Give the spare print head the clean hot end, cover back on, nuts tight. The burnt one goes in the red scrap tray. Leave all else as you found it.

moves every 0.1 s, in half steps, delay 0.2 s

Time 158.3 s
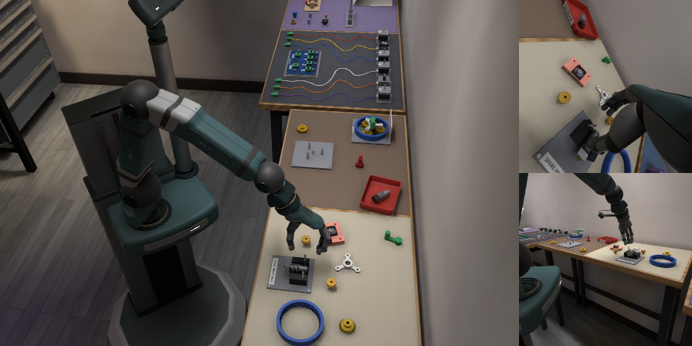C543 R515758461487596475599513499057t515511624i523584626m506583625e418668502

R565500585504484498500
R557500577503486501500
R549502564503488501500
R536506550502492499500
R525510537502494499500
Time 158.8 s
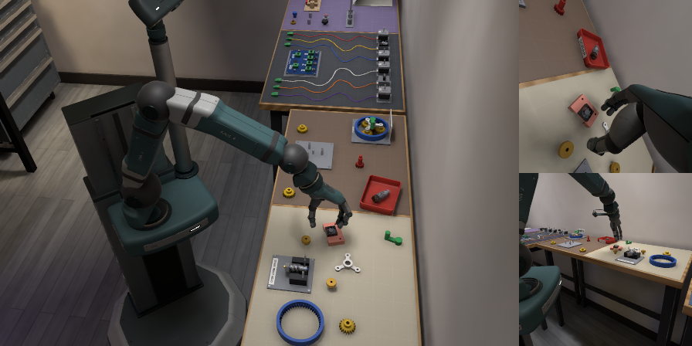C543 R532758481490596476598513514058t515511624i524584626m506583625e428671504

R514514522
R507516510
R502514504
R501508502
R501504502
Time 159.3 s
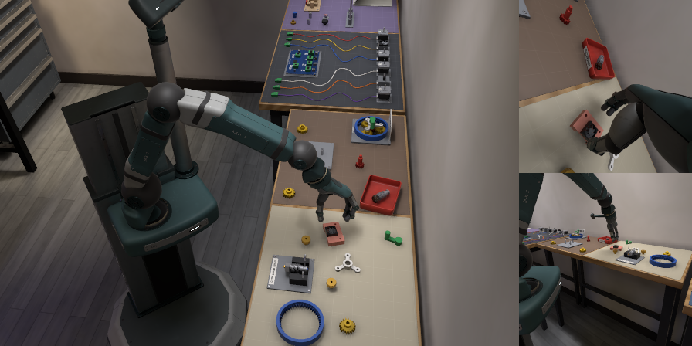C543 R534762485491597476598513516058t515511624i524584626m506583625e431672504

R498502501
R500502500
hold
hold
hold
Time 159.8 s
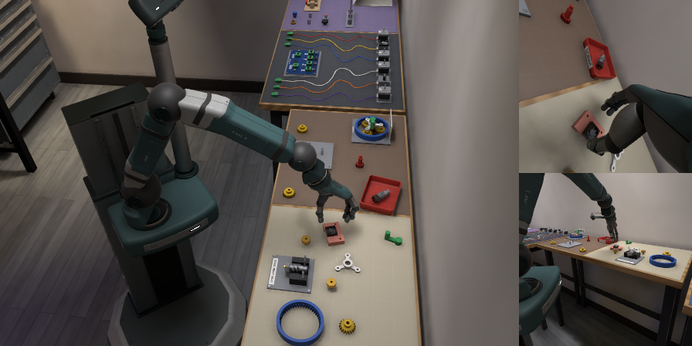C543 R534763485491597476598513516058t515511624i524584626m506583625e432672504

R497510499
R497522499
R499532498
R500534500
R500530500
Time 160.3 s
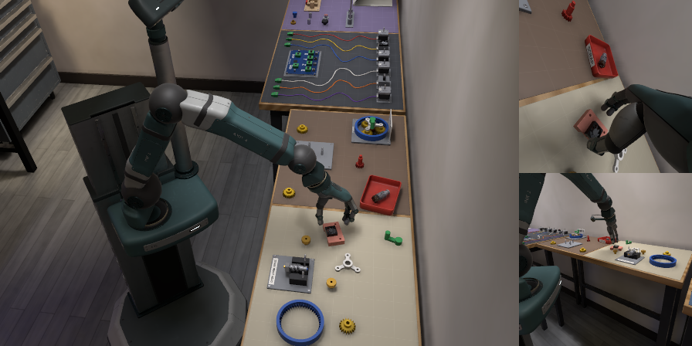C543 R534767485491597476598513516058t515511624i524584626m506583625e433673504

R500522500
R500514500
R500508500
hold
R498502501
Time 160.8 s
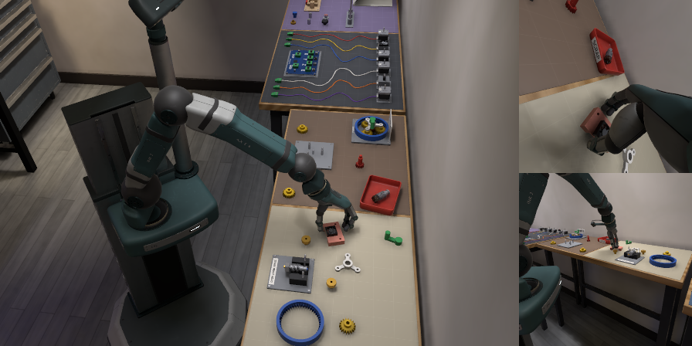C543 R534772485491597476598513516058t515511624i524584626m506583625e435674504

R498502501
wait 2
Rt500506500i500496500m500495500
hold
Ri500496500m500495500
R499500498t500504500i500495500m500495500
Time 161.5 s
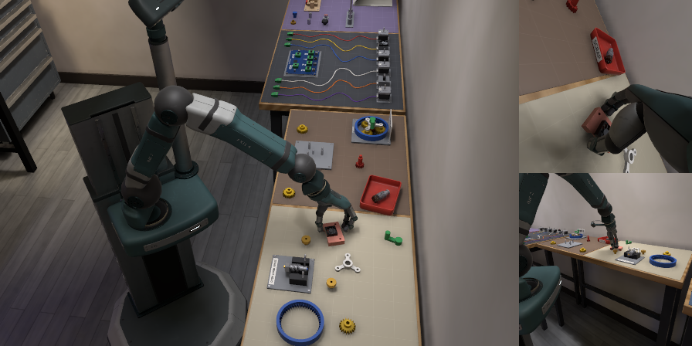C543 R534772485491597476598513516051t515514624i523581626m506580625e435674504

Rt500504500i500495500m500495500
Ri500495500m500495500
Rt500499500i500499500m500499500
Rt500505499i500497499m500498499
Rt500512498i500494499m500495498
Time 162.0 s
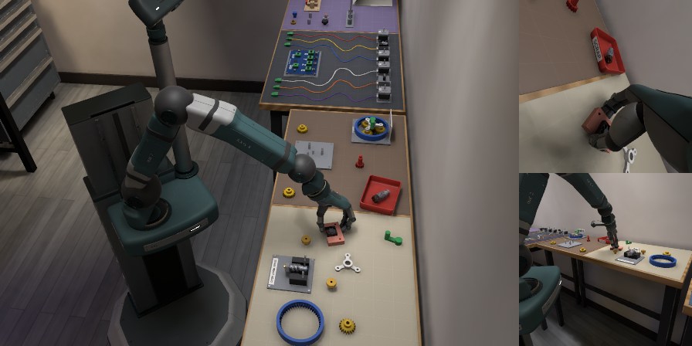C543 R534772485491597476598513516044t515516624i523576626m506575625e435674504

Rt501517497i500492499m500493498
R500492500
R500478500t501516497i499492498m500492498
R499460498i499491498
R496442495
R489438485500504500500i499492499
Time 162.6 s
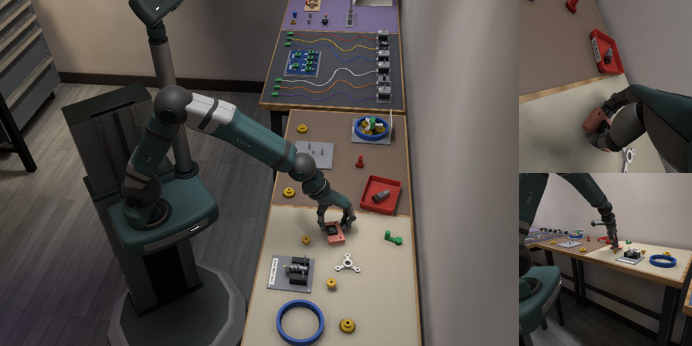C543 R534768485491597476598513516041t515519624i524575625m507574625e433673504

R478444470500508500500
R464460455500510500500
R457476443500514500500
R447484432500518500500
R439488418500522500500
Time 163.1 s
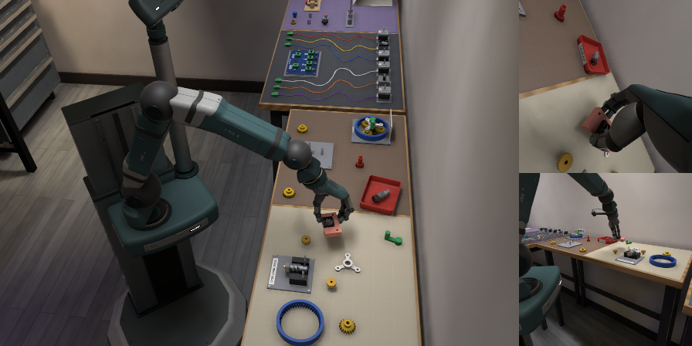C543 R527756476490597477599513508041t515519624i524575625m507574625e424670504

R434488413500522500500
R440488420501520502500
R452492432501518502500
R464500448500514500500t502516497
R475508465500508500500
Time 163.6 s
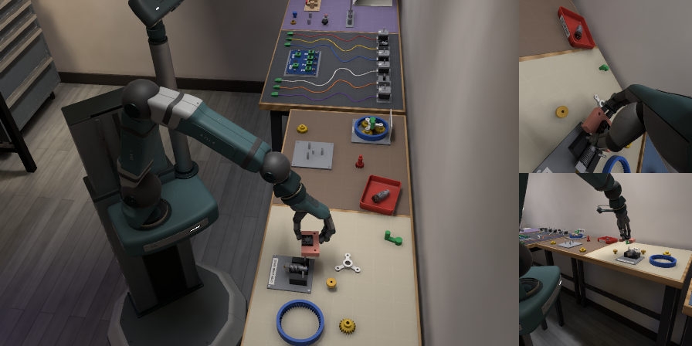C543 R512753457485597480599513490041t515519624i524575625m507574625e416667502

R486514480500504500500
R493516490
R496512495
R498506496500500500500
R499504498
